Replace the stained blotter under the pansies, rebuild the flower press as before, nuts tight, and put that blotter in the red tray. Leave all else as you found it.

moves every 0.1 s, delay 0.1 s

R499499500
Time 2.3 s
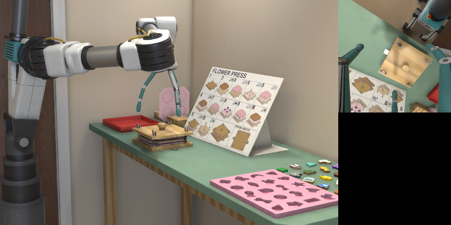C512 R496603736500600500453500588175t500404700i583548700m417548700e487544646

R498499500t500506500i495497500m505497500
R496498499t500512500i490494500m510494500
R495498498t500512500i490494500m510494500
Rt500511500i491495500m509495500
Rt500511500i490495500m510495500
Rt500511500i491495500m509495500
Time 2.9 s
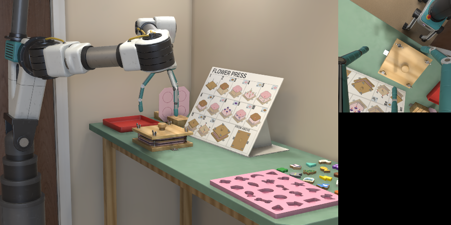C512 R495603736500600500453500588147t500421700i569540700m431540700e487544646

Rt500511500i491495500m509495500
Rt500511500i491494500m509494500
Rt500511500i491494500m509494500
Rt500511500i490494500m510494500
R498498501t500511500i490495500m510495500
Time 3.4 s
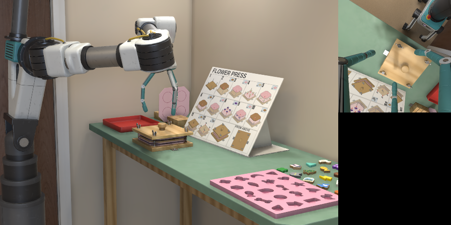C512 R495603736500600500453500588114t500438700i555532700m445532700e487544646

Rt500511500i490495500m510495500
R497497501t500512500i490494500m510494500
R498498501t500512500i490494500m510494500
Rt500512500i490494500m510494500
Rt500512500i489494500m511494500
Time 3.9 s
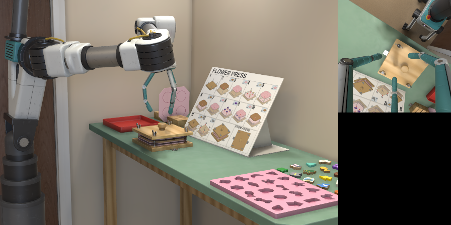C512 R495603736500600500453500588072t500459700i538522700m462522700e487544646

Rt500512500i489494500m511494500
Rt500506500i490494500m510494500
Rt500504500i495497500m505497500
Rt500504499i496498499m504498499 B503505500
Rt500510498i490494497m510494497 B510515500
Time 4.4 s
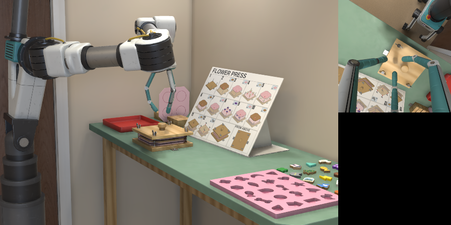C512 R495603736500600500453500588043t500472700i524514700m476514700e487544646

Rt500500499i499499500m501499500 B519528500
Rt500497501 B524536500
Rt500495501 B522534500
Ri502501500m498501500 B515523500
hold
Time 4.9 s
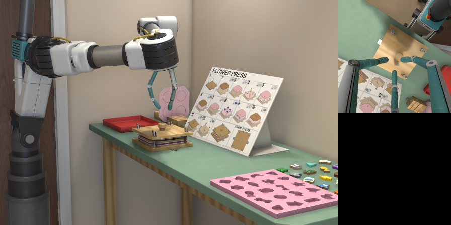C512 R496603752500600500453500588038t500474699i522513699m478513700e489543663

hold
hold
hold
hold
hold
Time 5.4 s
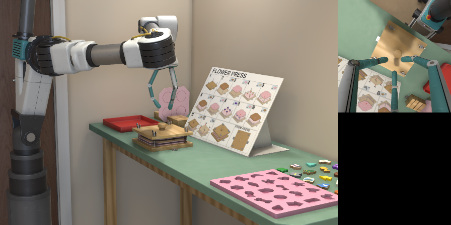C512 R497603753500600500453499588040t500474699i523513699m477513699e489544662

hold
hold
hold
hold
hold
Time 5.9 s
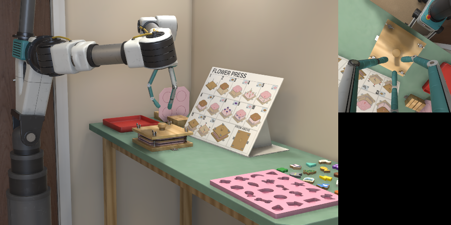C512 R496603754500600500453500588040t500474699i523513699m477513699e489544664

hold
R500499502501500499500
R502501504502501498500
R506502507504502497500
R510504510506504496500
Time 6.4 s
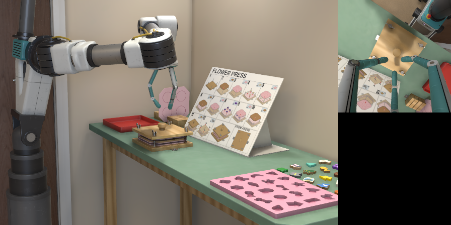C512 R497603755501600501453499588040t500474699i523513699m477513699e489544664

R515505514509504495500e496505491
R518505516511505493500e495505490
R522505519513505491500e494506487
R525504521515506490500e494509488
R528503524517505489500e493509486
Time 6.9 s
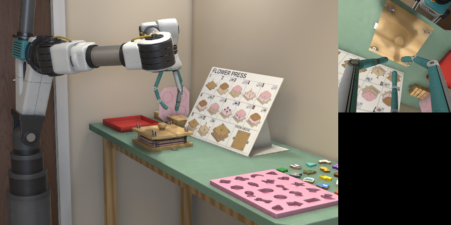C512 R506605762511598515459491591040t500474699i523513699m477513699e487546660

R530500525519505487500e491510483
R530496526520504486500e490509481
R528492526522502485500e489510482
R526488527523500484500e488512480
R522484527524497483500e486513478
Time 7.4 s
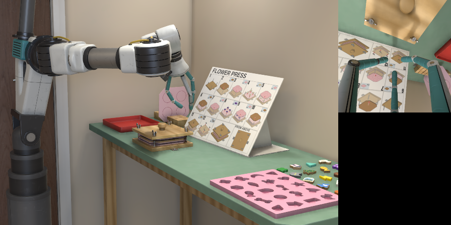C512 R520604774530587540461473588040t500474699i523513699m477513699e484550654

R514480527524494483500e486513479
R505476527524491482500e485512479
R495475527523487482500e485512480
R485475527522482480500e484511479
R477478528519477478500e487511483
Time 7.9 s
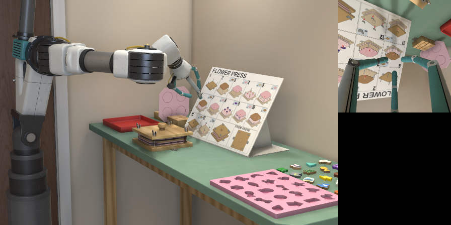C512 R525594787542559569443458570040t500474699i523513699m477513699e479555647

R468485529516471475500e490512488
R460494529512467473500e494514493
R452505524509463472500e496513496
R449513516506462473500
R454514506506463475500
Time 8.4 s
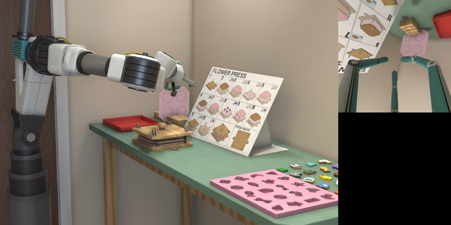C512 R512588800525533591410473535040t500474699i523513699m477513699e477559645

R466502496507467479500e496505496
R474483489509469481500e496499495
R469464484510468480500e496496495
R453454480509465478500
R435459474506461475500
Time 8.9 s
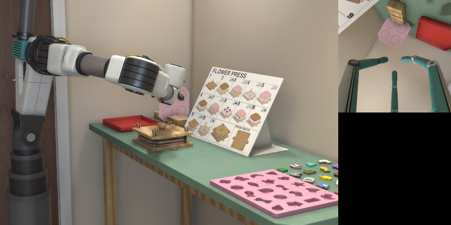C512 R495586799487520597401504486040t500474699i523513699m477513699e476559643

R426474466500460473500
R428494458493460471500
R439512450486463470500e499489499
R454525444481467469500e498489498
R472533442478472469500e498490498
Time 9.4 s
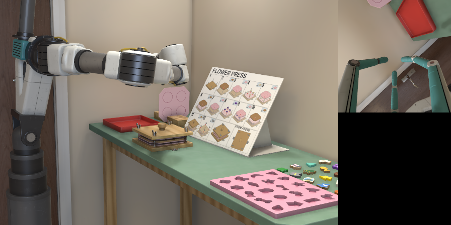C512 R465578783448535578431537437040t500474699i523513699m477513699e474554642

R488536442476478470500e498491498
R502535445475483471500
R514531447474489472500
R524525450475493473500
R529518453477496474500
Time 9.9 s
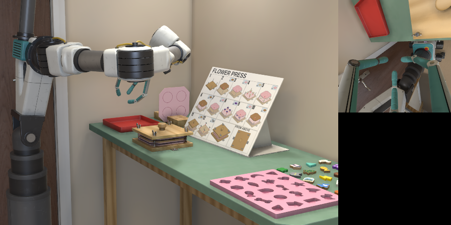C512 R460596756453578542471531409040t500474699i523513699m477513699e473550641

R532513457479498476500
R532507461481501478500
R530503466483502481500
R527499471485503483500
R523497476488503486500
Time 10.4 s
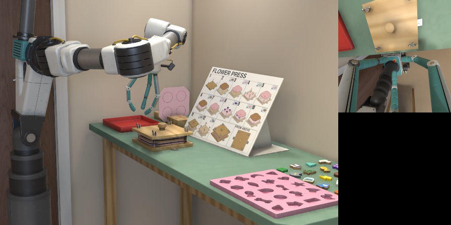C512 R475603736483598514479510403040t500474699i523513699m477513699e473547640

R519496480490503488500
R513496485493503491500
R508497491
R503498496498501497500
hold
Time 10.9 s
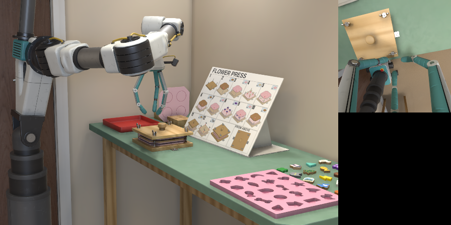C512 R485602727499600501476501403040t500474699i523513699m477513699e472546640

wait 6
R498498501
hold
hold
hold
R499512501
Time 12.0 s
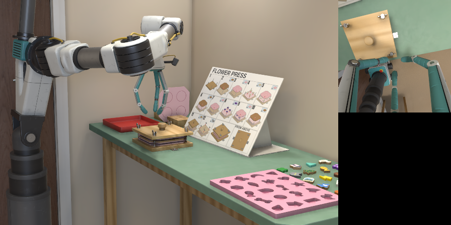C512 R485602726500600500476500403040t500474699i523513699m477513699e472545640

R499525501
R498535501
R498533500
R498522500
hold
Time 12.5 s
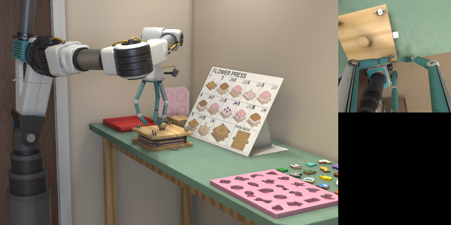C512 R485614726500600500476500403040t500474699i523513699m477513699e472549639

hold
hold
hold
R499507501
R499515501
R499519501
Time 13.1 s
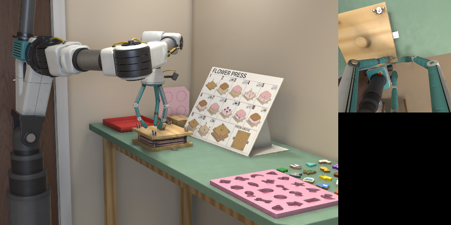C512 R485616726500600500476500403040t500474699i523513699m477513699e472549639

R499516501500501500500
R499509501
R499503501500498500500
R501500500500483500500
R503499500500466500500
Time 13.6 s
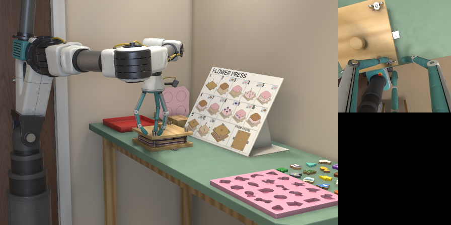C512 R485621727500600500480500402040t500474699i523513699m477513699e472551639

R504499501500453500500
R504499501500447500500e499499499
R504499502500446499500e499498499
R503499503500446500500e501498502
R501499503500446500500
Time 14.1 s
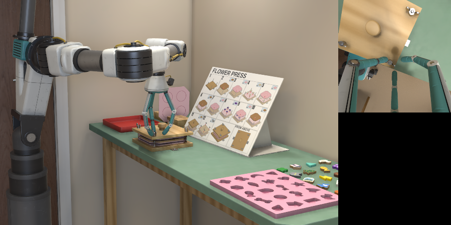C512 R489621727501600501550500413040t500473699i523513699m477513699e473550640

R499499503499445500500t500502500
R496499502499445500500
R495499501499445500500
R494500499499445501500t500499500
R494500498499447501500e500499500
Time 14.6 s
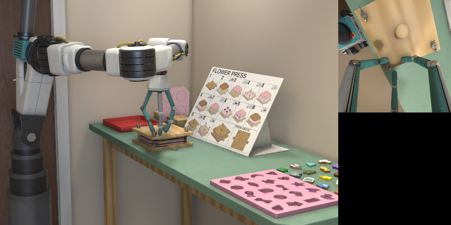C512 R490621731500600500596500473039t500475699i523513699m477513699e475551642

R497500499499462500500t500499500
R499499501499479500500t500498500
hold
hold
hold
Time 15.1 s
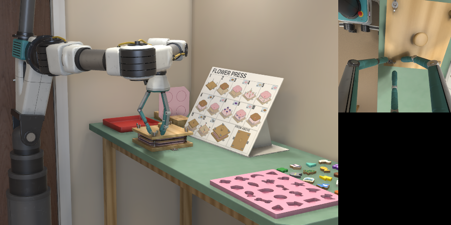C512 R489621730500600500600500506040t500473699i523513699m477513699e475550643

R498499500t500500501
R497499498
R501499491
R507499484
R517499486
R523499495
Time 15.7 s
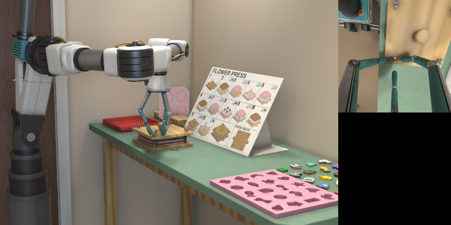C512 R490621727500600500600500506041t500471701i523513699m477513699e474550641

R522499511t500503499
R514499523
R499498527t500506498
R485498524t500506498
R475498513t500505499
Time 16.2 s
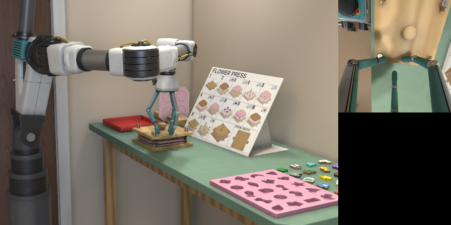C512 R497622732500600499600500507039t500475699i523513699m477513699e477550645

R470498499
R478498483t500497501
R489498475t500493501
R505499475t500493501
R518499481t500493501
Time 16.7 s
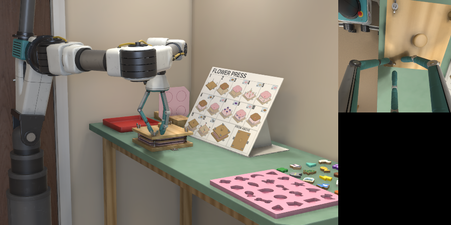C512 R489621728500600500600500506040t500474699i523513699m477513699e474551641

R525499496t500498501
R524499510500500500500e510496512
R513499523t500504500
R500499528t500506499
R485498525t500507499
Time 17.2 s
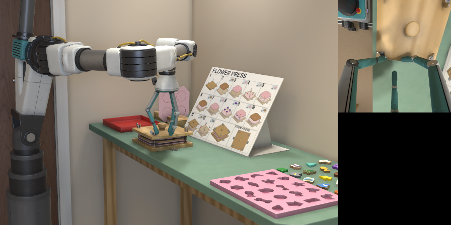C512 R497621730499600500600501506042t500470700i523513699m477513699e476550643

R475498515
R472498498
R476498483t500497501
R490499474t500495501
R505499473t500494501
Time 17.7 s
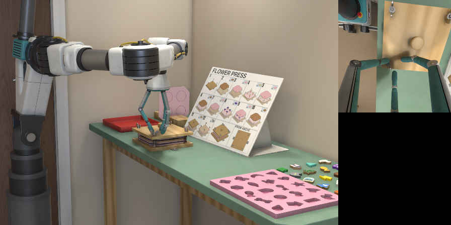C512 R489621732500600500600500506037t500478699i523513699m477513699e477550645

R519499482
R526499495t500498500
R523499512t500501500
R514499523t500504499
R499499527t500506499e517494521
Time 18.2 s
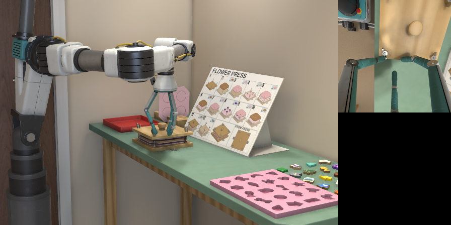C512 R497621728499600499600501506043t500468700i523513699m477513699e476551643

R485498526t500507499e512495515
R475498514
R471498499
R478498483t500496501
R489498474t500494501
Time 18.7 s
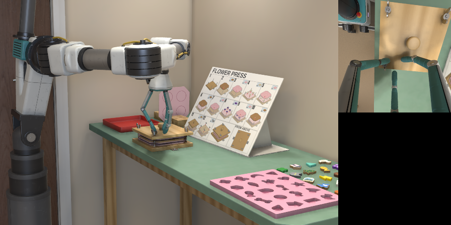C512 R490621733500600500600500506037t500478699i523513699m477513699e477549645

R506499475t500494501
R518500481t500495501
R525499496
R524499510
R513499523t500504499
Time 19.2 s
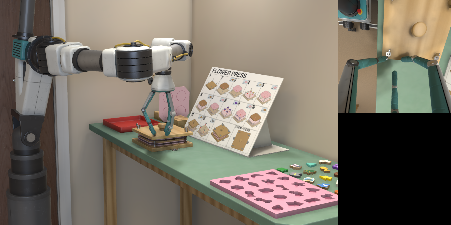C512 R494621726500600500600500506043t500468700i523513699m477513699e473551640

R500499528t500506499
R485499525t500506499
R475499515t500505499
R474499498
R478498485t500497501
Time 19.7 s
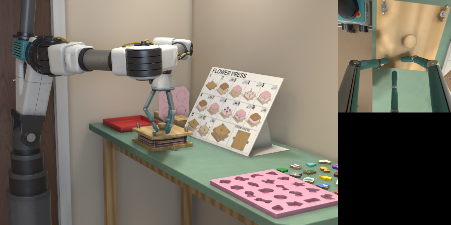C512 R491621734500600500600500507037t500478698i523513699m477513699e479550647

R483498483t500496501
R485499489
R489499496
R493499500
hold
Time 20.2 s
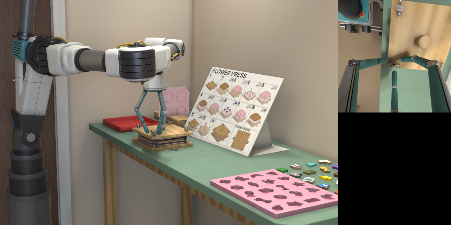C512 R486621730500600500600500506040t500474699i523513699m477513699e475551642

hold
hold
R499500501500510500500e498497498
R499501501500518500500t500502500i498499500m502499500
R499501501500517500500t500505500i496498500m504498500
R498500501500510500500
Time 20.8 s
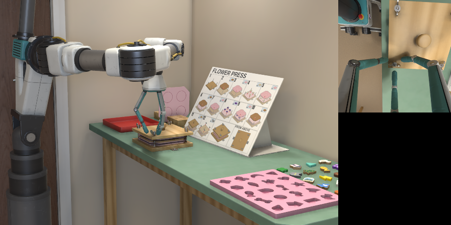C512 R486621730500600500600500494037t500475699i522512699m478512699e475550642

Rt500505500i496498500m504498500
Rt500505500i496498500m504498500
Rt500505500i496498500m504498500
Rt500505500i496498500m504498500
Rt500505500i496498500m504498500
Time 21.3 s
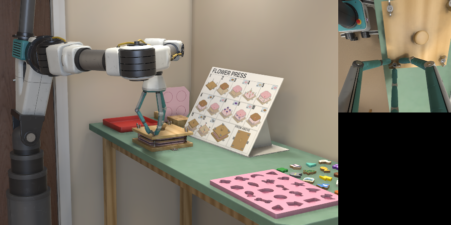C512 R486622730500600500599500489023t500483699i516509699m484509699e475550642

Rt500505500i496498500m504498500
Rt500505500i496498500m504498500
Rt500505500i496498500m504498500
Rt500499500i496498500m499500500
Rt500499500i496497500m499500500
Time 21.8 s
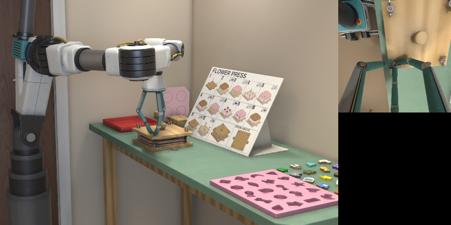C512 R486622730500600500599500489011t500490700i511506700m489507700e475550642

Rt500503499i498499499m503498499
Rt500506498i496498498m506496498
Ri496498498
Ri495497498m505497498
R499497500t500504499
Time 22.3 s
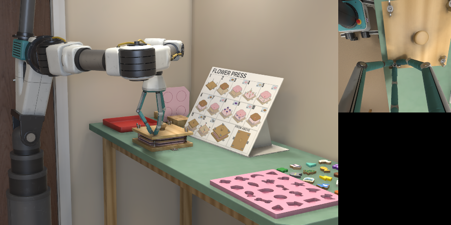C512 R486622730500600500599500489010t500490699i510506699m489507699e475550642

R499494500i496498498
R499491500
R499489501
R499489501
R498490501
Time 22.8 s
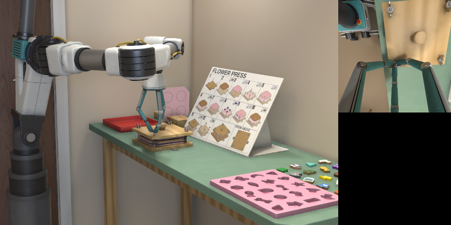C512 R486620730500600500599500489010t500490699i510506699m489507699e475549642

hold
R499496500
hold
R499498500m505498499
hold
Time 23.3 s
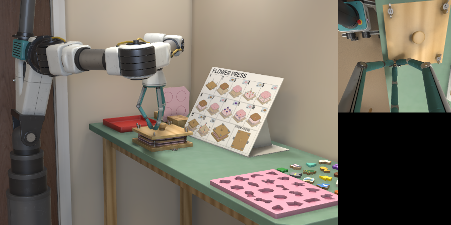C512 R486617730500600500599500489010t500490699i510506699m489507699e475549642

hold
R505497494500506500500
R512495485500513500500
R525495470500524500500
R534496459500533499500
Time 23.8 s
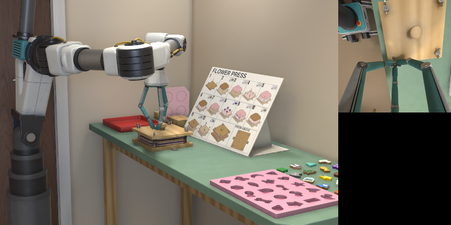C512 R490616726499600500597501477010t500490699i510506699m489507700e472549639

R541498450500539499500
R543500448500542499500
R542503449499541500500
R537508455499537500500
R527521467499527500500
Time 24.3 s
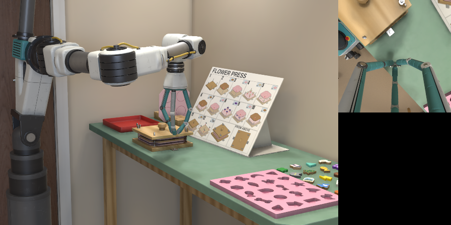C512 R506617706499600500572501431010t500491699i510506699m489507700e462552630

R516535480500516499500
R506544491500507499500
R502544497
R499534500i496498499m506497498
R499523501t500503499i497499499m504498498
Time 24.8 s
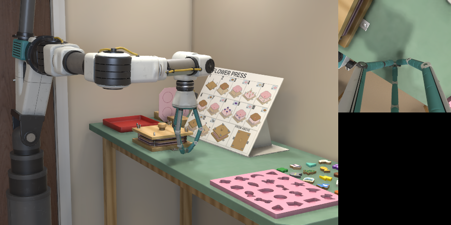C512 R512634699500600500557500418010t500491699i510506699m489507700e459554628

R498512501t500501500i499500500m501499500
R498506501t500499500i501500500m499500500
Rt500498500i501500500m499501500
Rt500498500i502501500m498501501
Rt500497500m497501501
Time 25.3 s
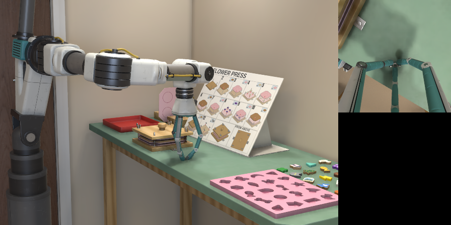C512 R512637699500600500557500418012t500489699i511506699m489508699e459554628

Rt500492500i506504500m493503501
Rt500489500i509505500m490504500
Rt500489501i509505501m489504501
Rt500492501i508504501m490504501
R498494500t500489501i510506501m489505501
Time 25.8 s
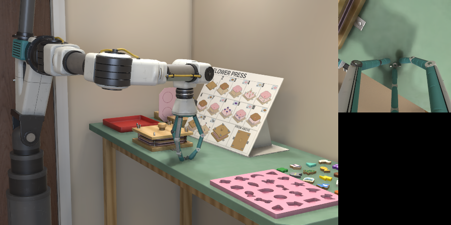C512 R512637699500600500557500418029t500479699i518510699m482511699e459554628

R499482500t500488500i511507500m488506501
R499466501t500492500i508505500m492505501
R498452502t500502500i498499500m503499500
R497447509500503500500t500506500i494496500m507497500
R495450520499507500500
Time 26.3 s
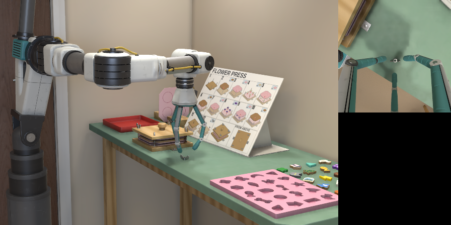C512 R512624700500600501557500418045t500471699i525515699m474515700e458553628

R492461537499512500500e525490519
R489477554499518500500e534489528
R486489566500522500500e539488536
R485497571500524500500
R485498572500524500500
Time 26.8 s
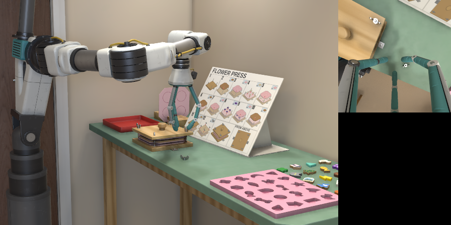C512 R509614718500600500538500407040t500473699i523513699m477513700e469550636

R484499572500525500500
R484499572501525500500e537493555
R485499573501525500500e534493557
R485498572501524500500e530491559
R485498571501524500500
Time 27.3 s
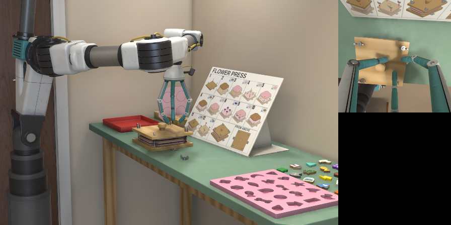C512 R503614749500600500503500400040t500473699i523513699m477513700e487546659

R486500562501522500500
R489503549501517500500
R493503531500511500500
R496502515
hold
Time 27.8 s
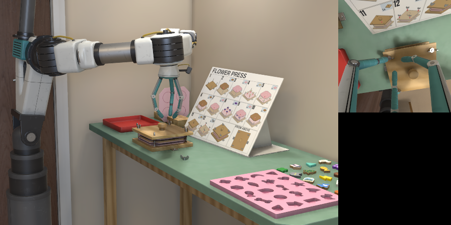C512 R499615771499600499476499403040t500473699i523513699m477513700e496544683

hold
R498499500
hold
R498500501
R499507501
R499514500
